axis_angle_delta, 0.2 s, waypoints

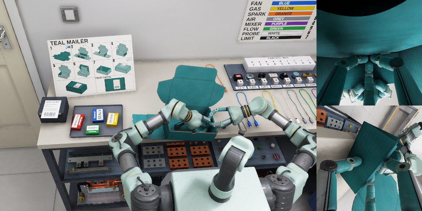R 512 -137 879, 0 90 -43, -1 43 90, 32, tips 0 -27 143, 18 14 145, -17 14 145. L 515 -112 843, 10 -70 -71, 89 38 -25, 6, tips 0 12 147, 9 -7 146, -9 -5 145. Base. Camera -382 265 1977, 68 -10 -73, -10 -99 4

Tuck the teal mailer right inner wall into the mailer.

right position: -0.2 0.5 1.2; rotation: 0.98 0.15 0.14 3.6; gripper: 4.4; thumb: 0.0 -0.3 0.3; index: 0.9 0.1 0.2; middle: -0.9 0.1 0.2
left position: -0.2 -0.3 -1.1; rotation: 0.80 0.38 -0.46 0.7; gripper: 3.6; thumb: 0.0 0.0 0.0; index: 0.3 0.2 0.1; middle: -3.7 -2.2 0.9
base: 0.0 0.0 0.0
